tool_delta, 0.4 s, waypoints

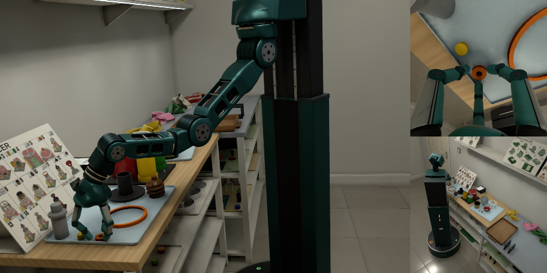R -338 514 985, 0 100 0, 95 0 32, 38, tips 0 -28 153, 23 14 152, -24 14 152. Base. Camera 1320, -2 26 96, 100 9 0

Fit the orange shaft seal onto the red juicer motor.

R500500505500500500501t500500500i499500500m500500500 B500500500
